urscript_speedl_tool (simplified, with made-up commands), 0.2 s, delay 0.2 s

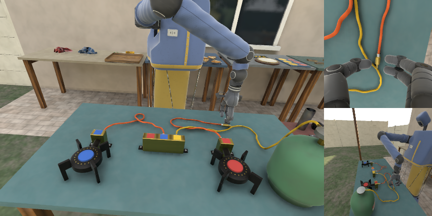R 383 523 782, -1 100 0, 16 0 99, 30, tips 0 -27 159, 15 25 160, -15 25 160. Base. Camera 575, 2 51 86, 100 -4 0

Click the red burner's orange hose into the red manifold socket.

speedl(in_tool([0.000, 0.000, 0.000, 0.00, 0.00, 0.00]), a=5)
rq_move(205)
set_thumb([0.000, 0.000, 0.000])
set_index([0.000, 0.000, 0.000])
set_middle([0.000, 0.000, 0.000])
set_base([0.000, 0.000, 0.00])
